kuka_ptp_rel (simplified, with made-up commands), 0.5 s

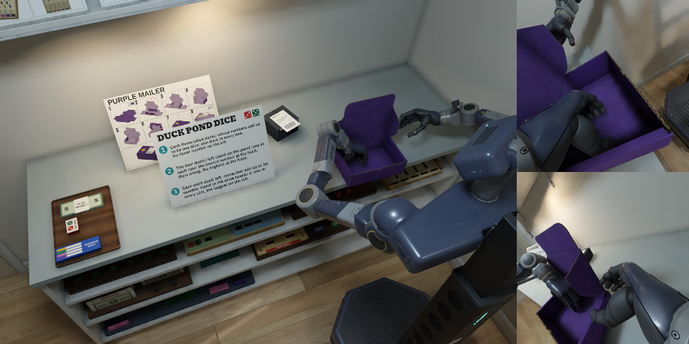R joints 67 91 -109 83 -7 40 156, 535 -194 135, -12 87 -47, 99 16 3, 50, tips 15 15 125, 21 79 125, 4 79 125, -13 80 121, -28 82 109. L joints 18 65 -64 59 92 -83 -55, 519 17 18, -17 -3 -99, 1 100 -3, 50, tips 15 -15 124, 21 -80 125, 4 -79 125, -13 -80 121, -27 -81 110. Torso joints 482. Base. Camera -353 751 1290, 60 -22 -77, -35 -93 -1

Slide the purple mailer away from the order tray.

R: PTP_REL {A1 2.46, A2 9.41, A3 1.47, A4 4.65, A5 -9.49, A6 9.77, A7 -0.77}
R: GRIP(49.9)
L: GRIP(57.0)
